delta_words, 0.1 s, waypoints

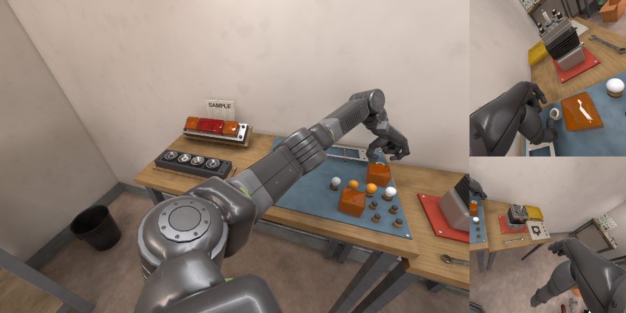R 393 148 2, 0 100 0, 93 0 36, 96, tips 15 -12 123, 21 106 124, 4 106 125, -13 107 122, -28 104 102. L 470 442 510, 0 100 0, -98 0 21, 20, tips 17 -22 107, 17 -71 108, 6 -43 74, -10 -41 66, -22 -39 59. Base. Head 69 36. Camera 484, -5 61 79, 100 8 0

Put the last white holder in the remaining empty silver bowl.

R right 0 tipaway 0 L down 1 ccw 1 close 1t500500500m500500499r500500500l500500500 B500500500 E498500
